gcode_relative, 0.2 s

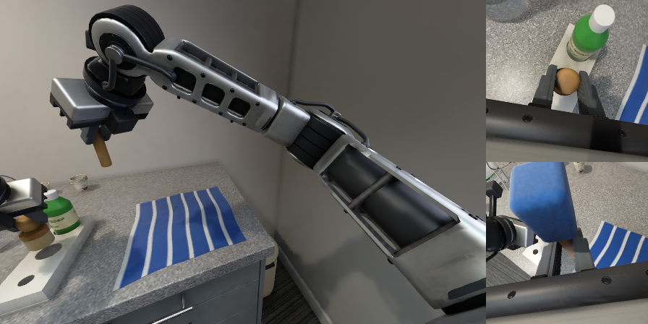R 511 119 592, 57 54 -62, 69 -72 0, 16. L 537 295 416, 55 16 -82, 27 -96 -1, 27. Base. Head -21 23. Camera 127 -33 666, 86 -33 -39, -36 -93 0

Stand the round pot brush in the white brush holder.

T1 G91 G1 X0.0 Y0.0 Z0.0 A0.0 B0.0 C0.0 S0.0
T2 G91 G1 X-0.3 Y-1.1 Z-3.2 A0.0 B0.0 C0.0 S0.4
